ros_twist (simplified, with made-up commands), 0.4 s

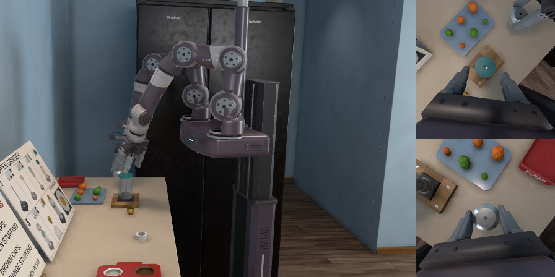R 378 -249 953, 33 22 -92, 55 -84 -1, 57. L 369 -33 1035, 16 -36 -92, -92 -40 0, 72. Base. Camera 608 1653 1456, -31 -93 -18, -95 31 4

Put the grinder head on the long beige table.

right_twist: {linear: {x: 0.001, y: -0.032, z: -0.104}, angular: {x: 0.00, y: 0.00, z: -0.09}}
right_gripper: {position: 0.044}
left_twist: {linear: {x: 0.000, y: -0.001, z: 0.000}, angular: {x: 0.00, y: 0.00, z: 0.00}}
left_gripper: {position: 0.072}
cmd_vel: {linear: {x: 0.000, y: 0.000}, angular: {z: 0.000}}
